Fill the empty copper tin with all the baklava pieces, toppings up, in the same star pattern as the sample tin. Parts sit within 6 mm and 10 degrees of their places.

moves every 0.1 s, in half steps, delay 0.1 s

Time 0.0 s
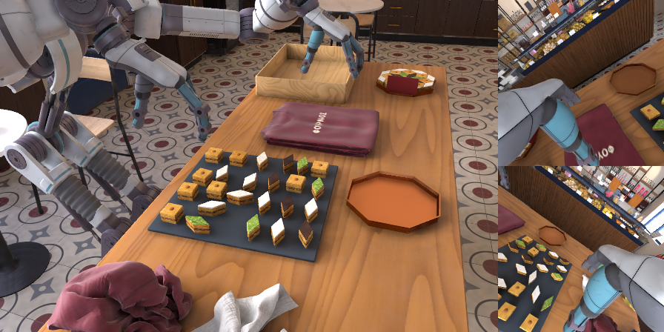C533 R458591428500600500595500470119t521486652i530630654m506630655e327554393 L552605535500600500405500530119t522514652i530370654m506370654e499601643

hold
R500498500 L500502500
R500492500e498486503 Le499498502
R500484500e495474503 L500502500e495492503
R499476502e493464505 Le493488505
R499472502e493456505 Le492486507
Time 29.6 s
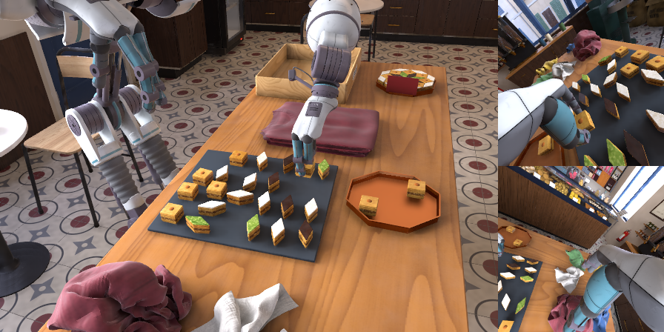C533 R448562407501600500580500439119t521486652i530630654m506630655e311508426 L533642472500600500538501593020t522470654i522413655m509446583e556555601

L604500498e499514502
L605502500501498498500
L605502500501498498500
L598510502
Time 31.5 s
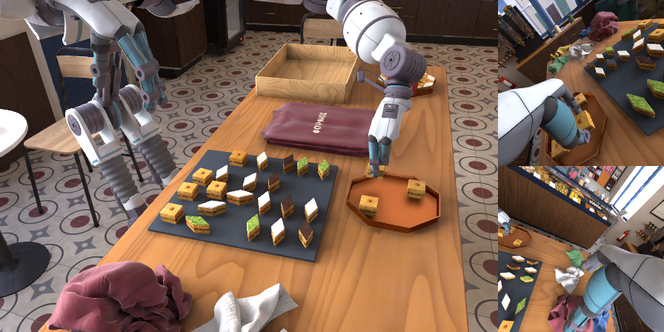C533 R448562407500600500580500439119t521486652i530630654m506630655e311507426 L576646472500600499535500594020t522470654i522413655m509445581e555564598

L502536501t500495499i500504499
L500528500t500498500i500501500e499508494
L499518502t500501500i500499500
L500504500
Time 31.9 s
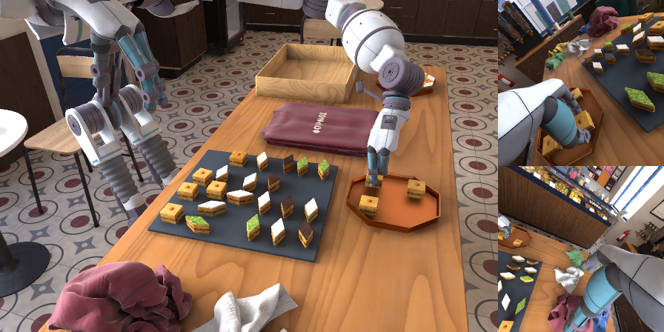C533 R448562407500600500580500439119t521486652i530630654m506630655e311508426 L576653473499600500534500594021t522470653i522412655m509445581e554568597

L500502500t500501500i500499500
Lt500501500i500499500
Lt500503500i499497500
Lt500504500
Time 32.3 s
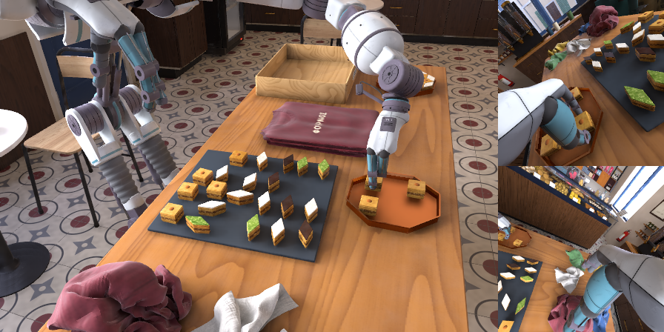C533 R448562407500600500580500439119t521486652i530630654m506630655e311508426 L576654473500600500534500594023t521471654i522411655m509445581e554568597

Lt500504500i500498500m500501503
L500498500m500500507
L500494500t500501500m500501509
L500482500m500500507
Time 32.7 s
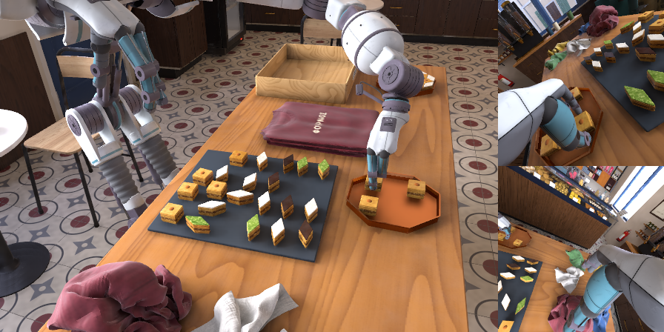C533 R448562407500600500580500439119t521486652i530630654m506630655e311508426 L576654473500600500534500594028t521475654i522408655m509446584e554568597

L500466500m500500505
L488462498
L466470498
L437482498e503474515
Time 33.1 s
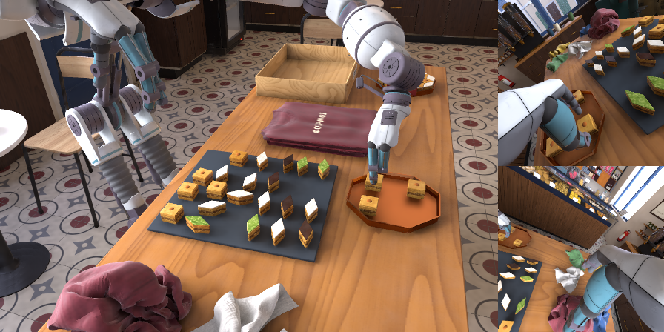C533 R448562407500600500580500439119t521486652i530630654m506630655e311508426 L575649472500600500534500594028t521476654i522408655m509446592e555566598

L416484497500498500500e504468514
L401484495m500500501e504466514
L393490496500498500500e504472508
L391490495500498500500e502470501
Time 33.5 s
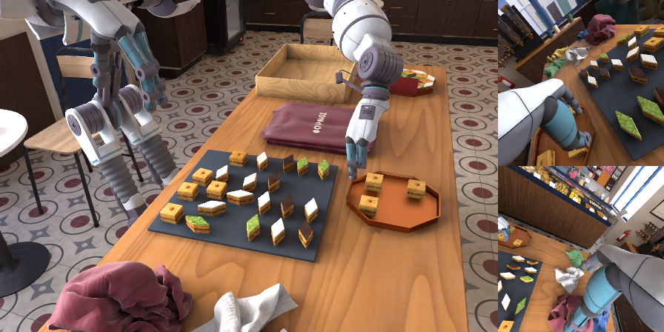C533 R448562407500600500580500439119t521486652i530630654m506630655e311508426 L560645472500600500533500594028t521476654i522408655m509446592e555560601

L390490494e501470496
L388494495499498502500e500472487
L387500497e501476483
L388494495499498502500e499476476
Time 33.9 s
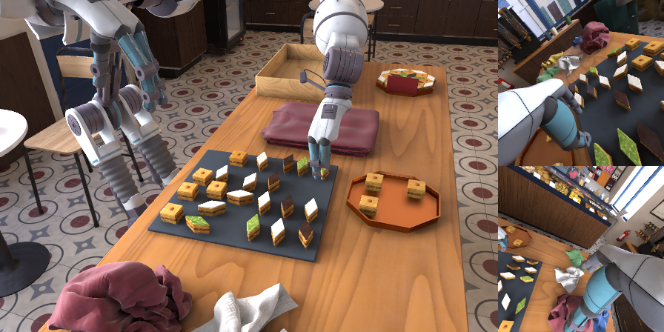C533 R448562407500600500580500439119t521486652i530630654m506630655e311507426 L540644471500600500532500595028t521476654i522408655m509446593e556553600

L387496494500498500500e498482468
L387496494500498500500e498488465
L388500495e498500465
L388498495499498502500e496510463
